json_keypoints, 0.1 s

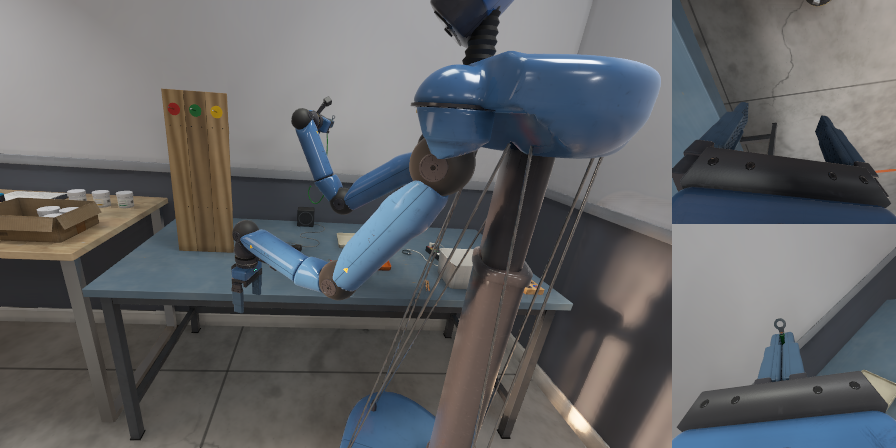R 507 -473 1367, -15 -99 -5, -91 16 -39, 6. L 572 77 842, 0 0 -100, 0 100 0, 94. Base. Camera 114 816 1412, 24 -91 -34, -96 -27 7
{"right": {"points": [524.6, -354.2, 1373.8, 518.5, -474.8, 1372.3, 495.2, -470.7, 1362.3]}, "left": {"points": [571.7, 77.1, 962.1, 571.6, 134.1, 842.1, 571.6, 20.1, 842.0]}, "base": [0.0, 0.0, 0.000]}

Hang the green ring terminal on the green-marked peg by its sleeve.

{"right": {"points": [524.3, -353.7, 1374.0, 515.8, -473.8, 1371.5, 497.3, -470.6, 1363.6]}, "left": {"points": [571.4, 77.3, 962.1, 571.4, 134.3, 842.1, 571.4, 20.3, 842.1]}, "base": [29.9, 21.5, 0.066]}
